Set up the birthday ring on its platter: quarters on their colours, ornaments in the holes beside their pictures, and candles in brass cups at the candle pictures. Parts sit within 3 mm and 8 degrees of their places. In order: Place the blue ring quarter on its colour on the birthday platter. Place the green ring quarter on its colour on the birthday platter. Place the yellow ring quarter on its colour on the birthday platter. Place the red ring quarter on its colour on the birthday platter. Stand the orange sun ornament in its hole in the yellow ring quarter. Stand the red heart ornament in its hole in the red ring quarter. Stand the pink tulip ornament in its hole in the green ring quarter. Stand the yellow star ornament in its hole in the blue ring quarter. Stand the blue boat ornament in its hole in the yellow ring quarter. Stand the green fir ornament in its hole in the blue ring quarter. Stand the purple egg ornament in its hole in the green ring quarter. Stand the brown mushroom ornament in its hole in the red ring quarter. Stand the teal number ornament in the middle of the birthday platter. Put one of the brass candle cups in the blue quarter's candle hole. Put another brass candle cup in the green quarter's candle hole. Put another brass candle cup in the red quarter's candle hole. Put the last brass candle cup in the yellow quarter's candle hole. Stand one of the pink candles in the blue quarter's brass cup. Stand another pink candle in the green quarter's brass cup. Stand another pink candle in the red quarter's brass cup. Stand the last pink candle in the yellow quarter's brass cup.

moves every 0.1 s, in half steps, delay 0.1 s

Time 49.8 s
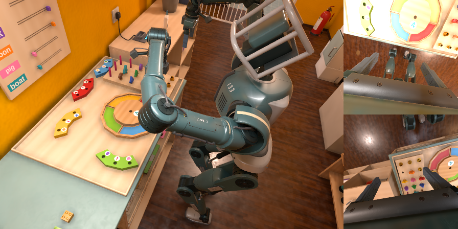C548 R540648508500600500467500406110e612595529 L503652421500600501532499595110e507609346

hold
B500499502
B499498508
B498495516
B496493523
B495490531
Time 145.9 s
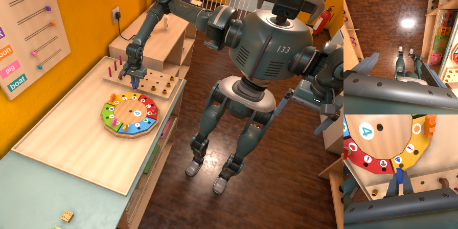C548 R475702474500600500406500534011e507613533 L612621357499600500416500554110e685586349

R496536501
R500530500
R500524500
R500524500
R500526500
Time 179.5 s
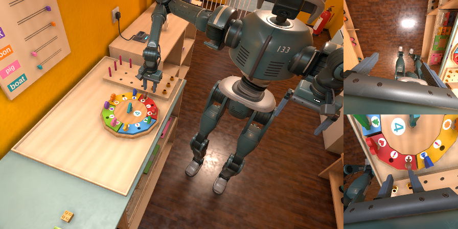C548 R497699467500600500406500534040e509612534 L612621357499600500416500554110e685586349

R566530564e547484541
R559530556
R542540540
R527550528e481492485
R512556513e457498464
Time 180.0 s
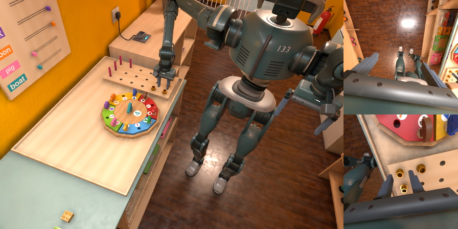C548 R513708483500600500406500534040e519609543 L612621357499600500416500554110e685586349

R505552505e451502458
R502532499e469508471
hold
hold
hold
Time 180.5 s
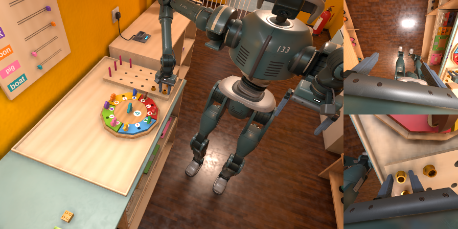C548 R515719485500600500406500534040e511609536 L612621357499600500416500554110e685586349

R500500500500500500460
hold
hold
hold
hold
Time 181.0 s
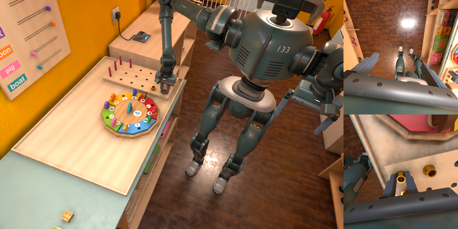C548 R515719485500600500406500534020e511609536 L612621357499600500416500554110e685586349

hold
hold
hold
R498470499
R497440497
R495424489
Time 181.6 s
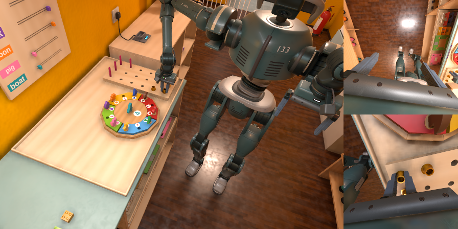C548 R515714485500600500406500534019e512608538 L612621357499600500416500554110e685586349

R492422477
R481432454
R470448432
R463470413
R458486402
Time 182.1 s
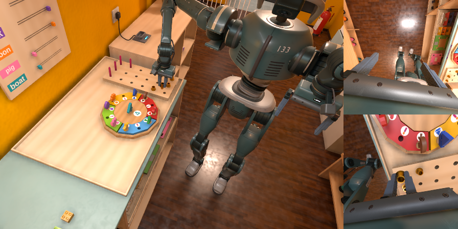C548 R510697473500600500406500534019e516605540 L612621357499600500416500554110e685586349

R455494394
R455496394
R456496396
R456496396
R456496396e457514408
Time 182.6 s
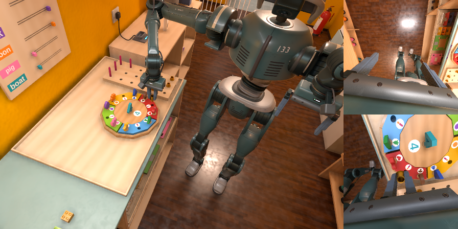C548 R498695445501600500406500534019e497614518 L612621357499600500416500554110e685586349

R457496398e466510402
R455502399e474512401
R461516405e482514405
R473540435
R484556467
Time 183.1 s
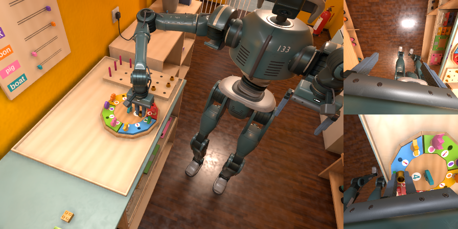C548 R487697418501600500406501534019e488618491 L612622357499600500416500554110e685585349

R495540491
R498516501
hold
R500500500
R500502500
R499514498
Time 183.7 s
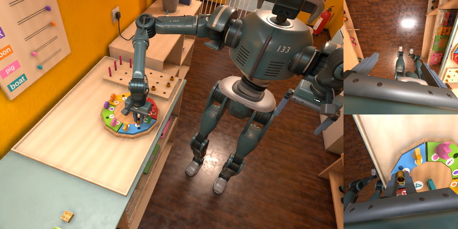C548 R486704416500600500406500534019e488621486 L612621357499600500416500554110e685586349

R499528498
R502532499501498502500
R500528500
R500524500
R500524500
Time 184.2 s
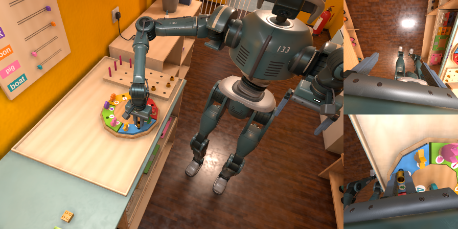C548 R486710415500600500406500533019e488624484 L612621357499600500416500554110e685586349

R500524500
R500522500
R500514500
hold
hold
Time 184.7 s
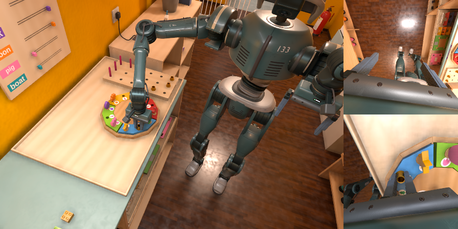C548 R486716415500600500406500533019e489626482 L612621357499600500416500554110e685586349

R500500500500500500512
hold
hold
hold
hold
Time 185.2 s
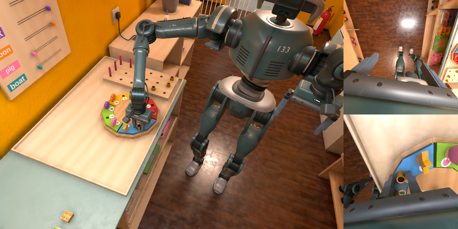C548 R486716415500600500406500533031e489626482 L612621357499600500416500554110e685586349

hold
R500472500
R501442504
R506420521
R514418542500502500509
R523442566
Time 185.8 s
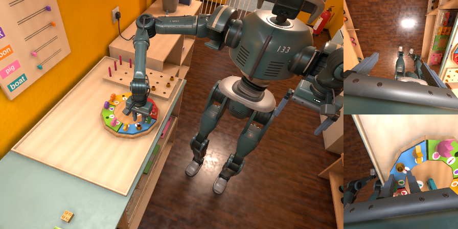C548 R487703419499600500406499533031e488622487 L612621357499600500416500554110e685586349

R531472589
R534498598501500498500
R535512600
R535520600
R535520600
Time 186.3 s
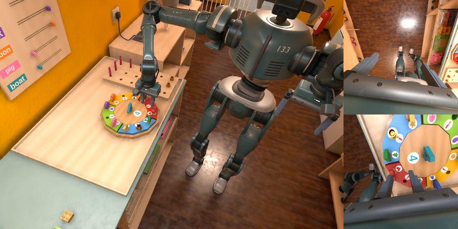C548 R495699443500600500406500534040e493616510 L612621357499600500416500554110e685586349

R534518598
R534520598e549474578
R532520599e554472574
R535518600e561470568
R536518598e564468563
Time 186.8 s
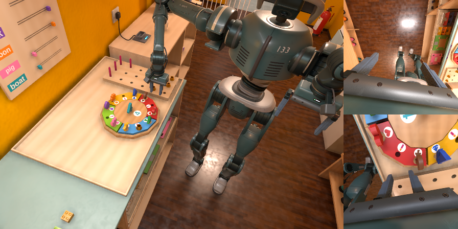C548 R504704470500600500406500534040e506610531 L612621357499600500416500554110e685586349

R539520599e563464553
R543518594e560460543
R550518590e555460534
R550522573e542474523
R545530556499500498500e522488512
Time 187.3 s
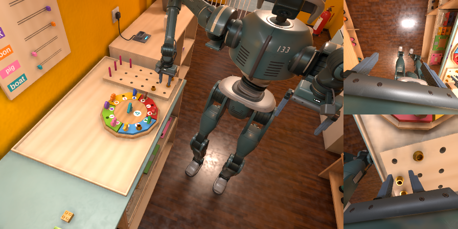C548 R516709495500600500406500534040e523600545 L612621357499600500416500554110e685586349

R526542532e498516501
R508546512e479530491
R500530500
R500510500
hold
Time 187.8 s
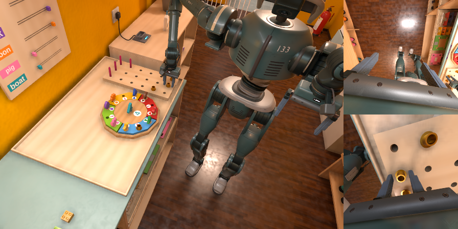C548 R521719501500600500406500534040e523603545 L612621357499600500416500554110e685586349

hold
R499500498500500500460
hold
R500500500
hold
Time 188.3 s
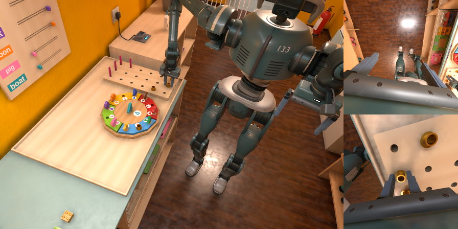C548 R521719501500600500406500534026e523603545 L612621357499600500416500554110e685586349

hold
hold
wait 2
R500474500
R498446499
R494428493
